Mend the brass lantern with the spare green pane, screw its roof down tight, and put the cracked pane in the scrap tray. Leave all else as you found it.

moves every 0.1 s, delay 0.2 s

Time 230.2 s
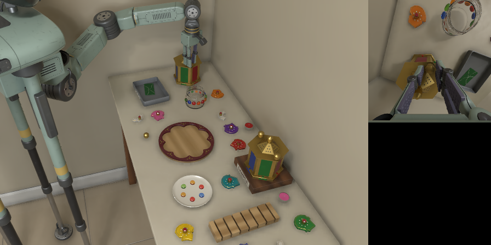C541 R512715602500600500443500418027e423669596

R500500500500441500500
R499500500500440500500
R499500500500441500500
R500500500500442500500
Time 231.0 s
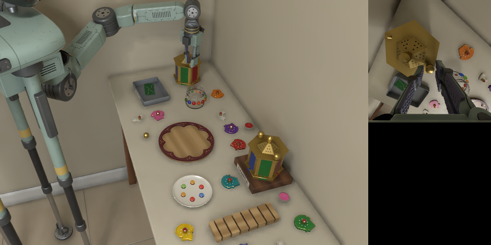C541 R511715603500600500591500459027e422664595

R500499500500441500500e500496499
R500500500500453500483
R500500500500477500500
hold
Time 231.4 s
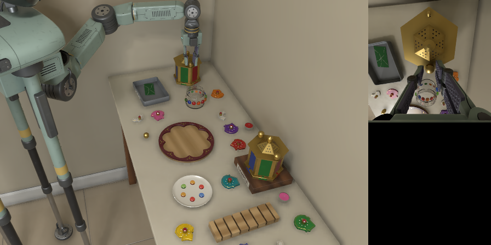C541 R511715602500600500591500542027e422662594

R500500500
hold
hold
hold
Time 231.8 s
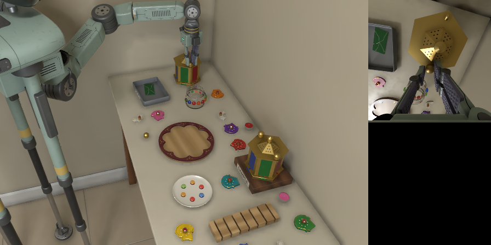C541 R511715602500600500586500552020e422662594

hold
R500500500500513500500
R500500500500537500500
R500500500500553500500
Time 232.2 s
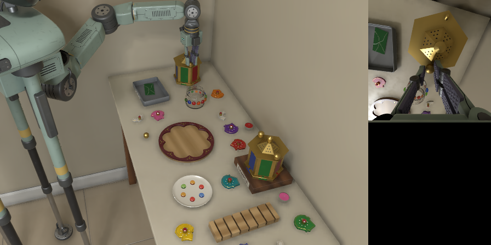C541 R511715602500600500587500550019e422662594

R500500500500558500500
R500500500500560500500
R500500500500560500500
R500500500500559500500
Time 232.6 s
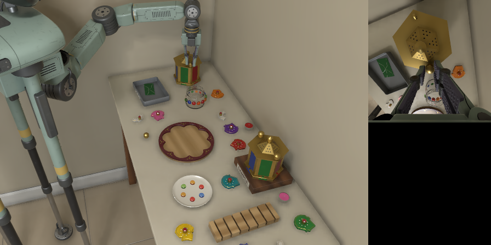C541 R511715603500600500597500475019e422665595

R500500500500559500500
R500500500500559500500
R500500499500559500500
R500500499500558500500
